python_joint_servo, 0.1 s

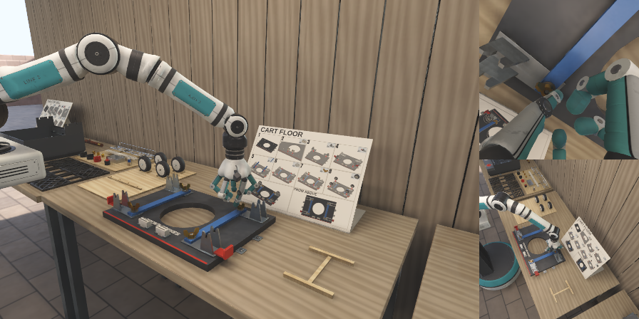R joints 42 60 65 0 56 -119, 568 -454 59, 0 0 -100, 21 98 0, 23, tips 0 -4 149, 26 -8 108, 16 22 109, -16 22 108, -26 -8 109. Torso joints 693. Base. Camera -149 -1007 464, 77 57 -28, 60 -80 1
arm.servo_j([0.727, 1.042, 1.126, -0.007, 0.974, -2.080])
arm.gripper.move(0.023)
arm.move_thumb(0.000, -0.004, 0.149)
arm.move_index(0.026, -0.008, 0.108)
arm.move_middle(0.016, 0.022, 0.109)
arm.move_ring(-0.016, 0.022, 0.108)
arm.move_little(-0.026, -0.008, 0.109)
torso.move(0.693)
base.move(0.000, 0.000, 0.000)

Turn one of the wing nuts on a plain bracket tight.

arm.servo_j([0.717, 1.111, 0.995, -0.003, 1.032, -2.073])
arm.gripper.move(0.020)
arm.move_thumb(0.000, 0.001, 0.146)
arm.move_index(0.026, -0.009, 0.108)
arm.move_middle(0.016, 0.022, 0.108)
arm.move_little(-0.025, -0.008, 0.109)
base.move(0.000, 0.000, 0.001)
